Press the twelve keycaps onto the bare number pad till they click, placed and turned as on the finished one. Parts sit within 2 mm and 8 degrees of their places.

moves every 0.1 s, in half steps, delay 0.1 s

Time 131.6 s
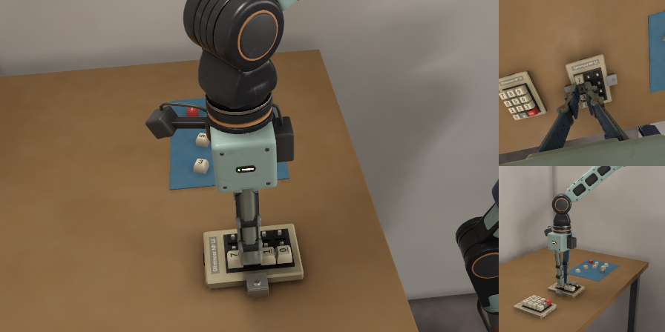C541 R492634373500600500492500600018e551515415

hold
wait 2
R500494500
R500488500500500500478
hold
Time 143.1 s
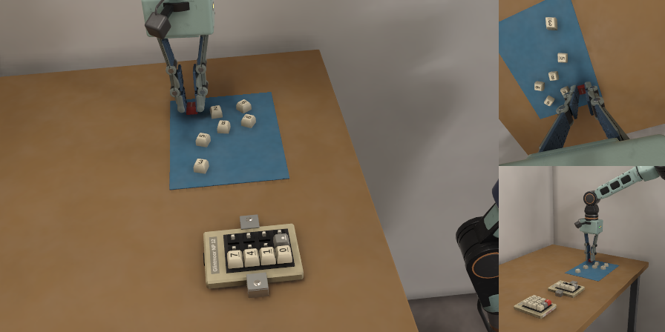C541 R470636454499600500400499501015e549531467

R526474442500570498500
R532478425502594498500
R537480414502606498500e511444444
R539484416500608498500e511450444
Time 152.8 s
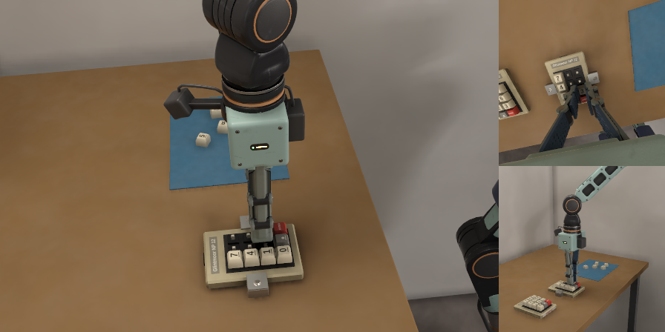C541 R496635383500600500492500600016e552512421

Re500498500
hold
hold
R498502500500500498511
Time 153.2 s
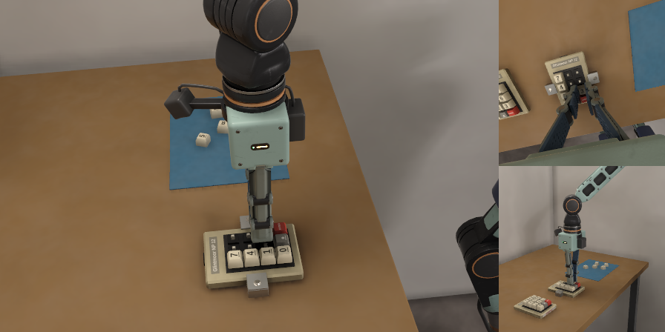C541 R496635383500600500492500600016e552511422

hold
hold
hold
R502496500
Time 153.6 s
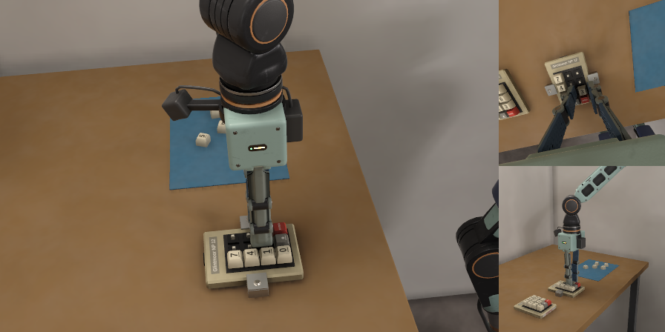C541 R496636383501600500492500600027e552512422

R500484500
R499472504
R495468523500502500500
R490472548500506500500
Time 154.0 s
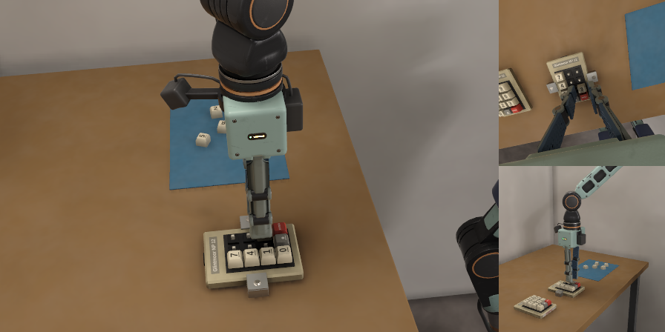C541 R495631385500600500493500600027e553509423

R483478583500510500500
R479486610500512500500
R476494620500512500500
R476502620500514500500
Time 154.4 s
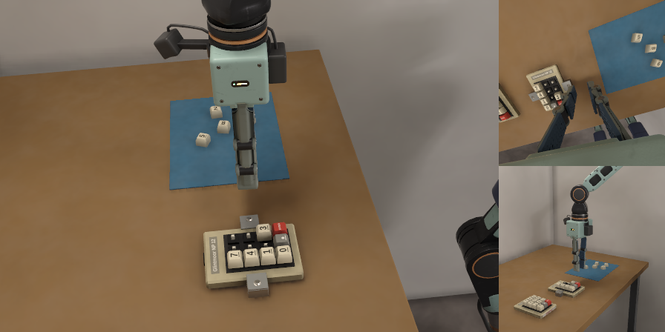C541 R491627406500600500501500600027e555506434

R474512621500514500500
R476520620500512500500
R479526612500512500500
R479526600500510500500
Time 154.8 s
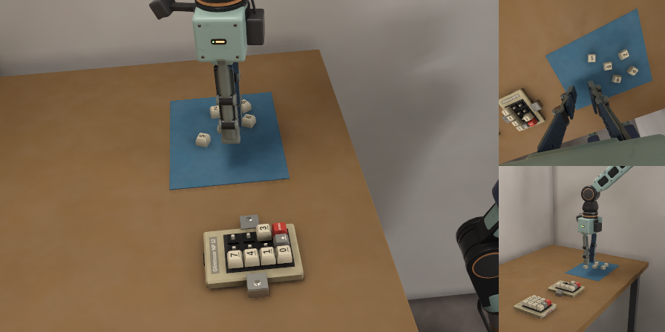C541 R486630429500600500510500600027e555508443

R486524575502508500500e493526539
R491518550502506502500e496518527
R495510523e497508510
hold
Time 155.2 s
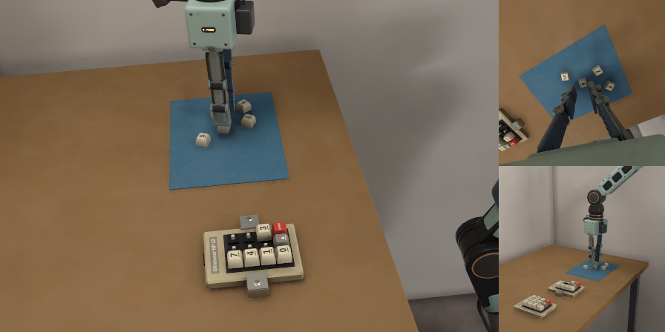C541 R484635443500600500515500599027e553513452

R500500500500500500500
R500500500
R500502500500500500496
R502516500
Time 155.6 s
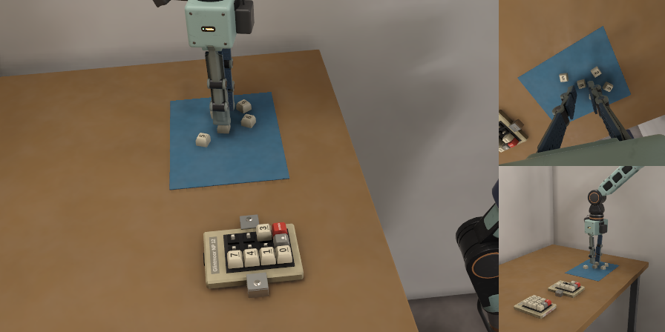C541 R483635444500600500515500599025e553513453

R502526500
R500524500
R500512500500500500489
hold
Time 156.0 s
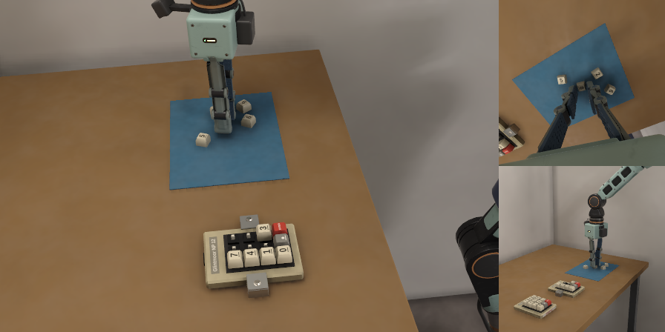C541 R484639444500600500515500599021e552515452

R500502500
hold
R500498500
R500486500500500500495
R499472496500496500500
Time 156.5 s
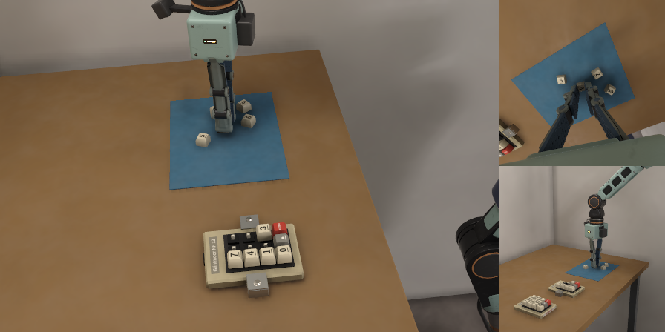C541 R484639444500600500515500599015e552516452

R501464476500480500500
R503464447500460500500
R504468411500432500500
R504470380500406500500
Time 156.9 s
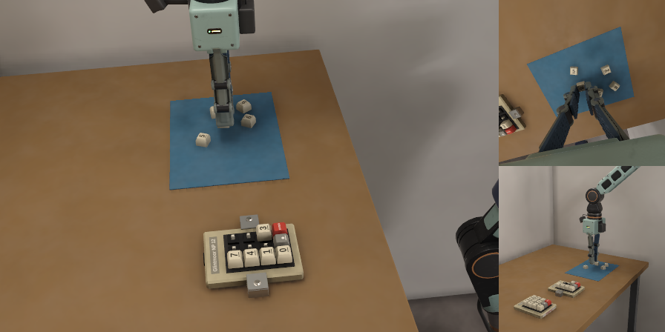C541 R484632436500600500494500600015e554512451

R506478370500396500500
R506486370500398500500
R506494370498398500500
R507502372498400500500e477530465
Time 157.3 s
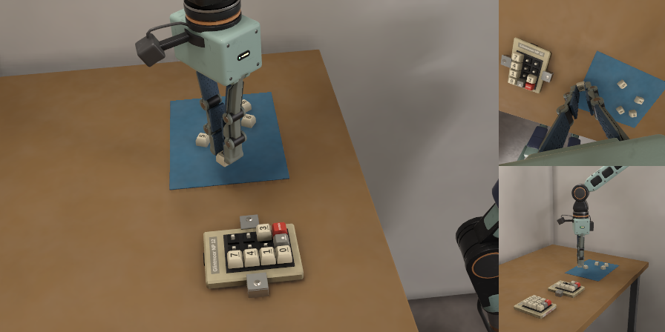C541 R486627408500600501426500567015e552512442

R508510380498404500500e475538463
R505514392498414500500e476538461
R503514421498438500500e484530468
R503510445498456502500e489522477
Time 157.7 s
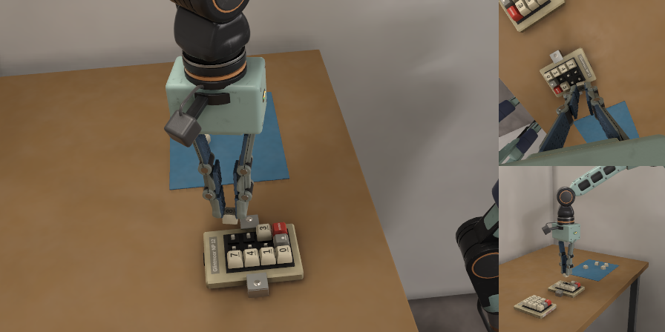C541 R487629383501600500400501506015e547519434

R500506474498478502500
hold
hold
hold
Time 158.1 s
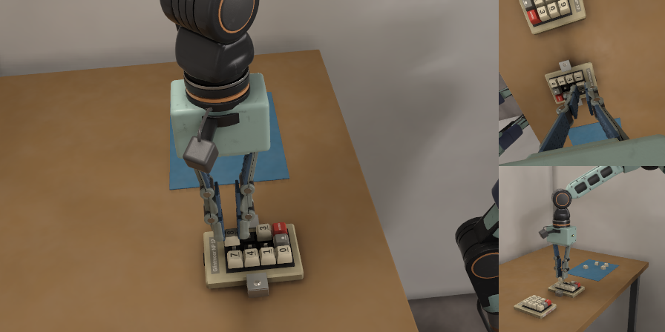C541 R487631378500600500400500492015e546522431

R502508502
R504518501
R502522500
R500520500
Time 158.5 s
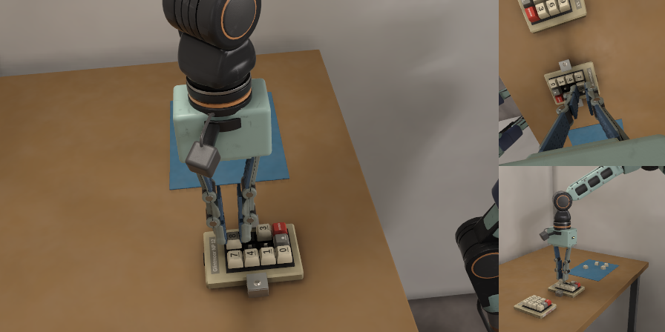C541 R488633379500600500400500492015e545523431

R500520500
R502522500
R502528500
R502534500
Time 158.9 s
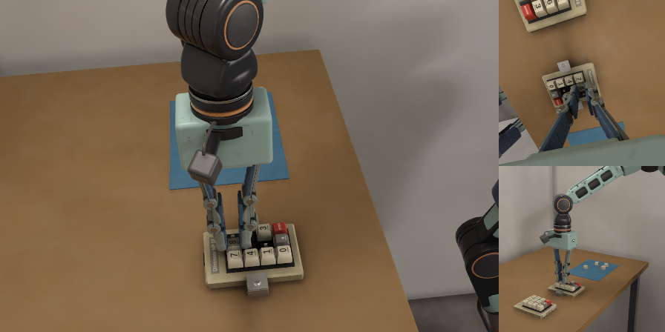C541 R488635378499600500400499492015e545524430

R500534500
R500532502
R500518502
R500506500
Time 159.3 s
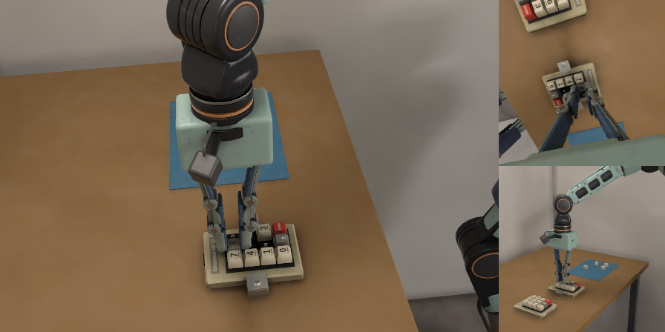C541 R488635378499600500400499492015e545524430

R500502500
hold
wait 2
R500502500500500498512
hold
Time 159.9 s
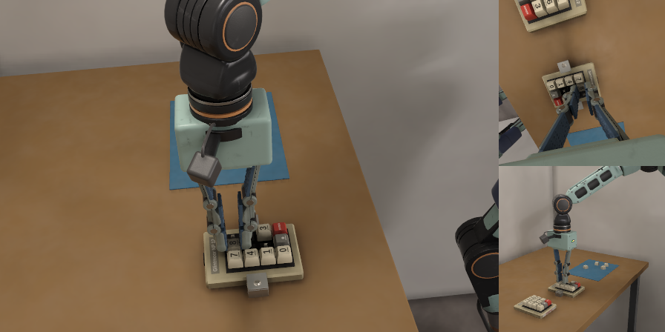C541 R488635378500600500400500492015e545524430

hold
hold
R500496502
R500484502
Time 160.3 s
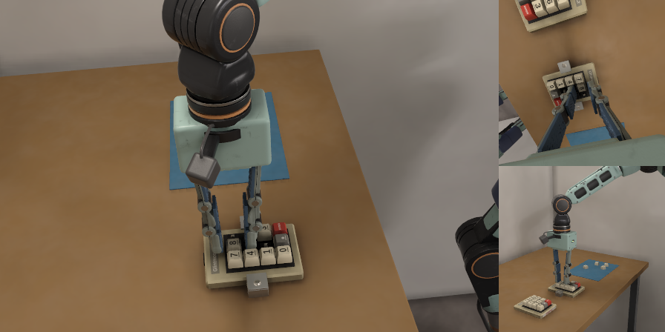C541 R488635378501600500400501492027e544525430

R501472504
R501468524500506500500
R503472554500512500500
R507480592500520500500
